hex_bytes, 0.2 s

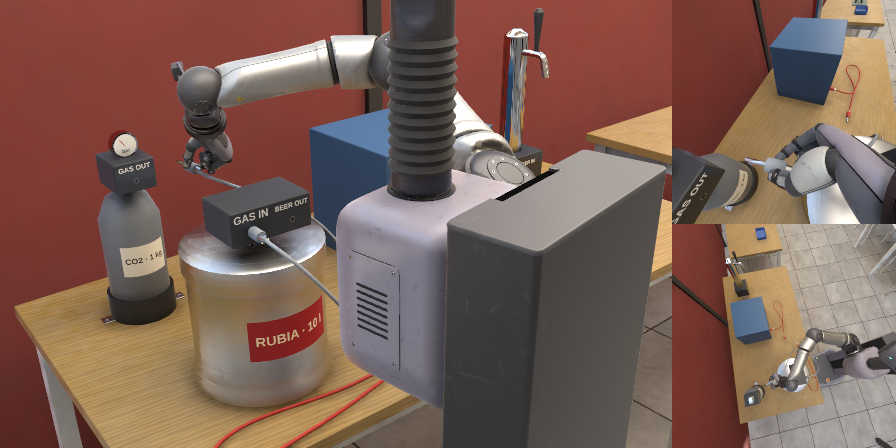R -258 422 1216, -67 66 34, 72 47 50, 4, tips 10 29 104, 13 52 105, 6 38 53, -9 36 47. Base. Camera 749, -2 41 91, 100 4 0

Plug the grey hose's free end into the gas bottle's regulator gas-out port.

7016EB91B81E7EF82AFFF800800800800800800800800800800800800800800800
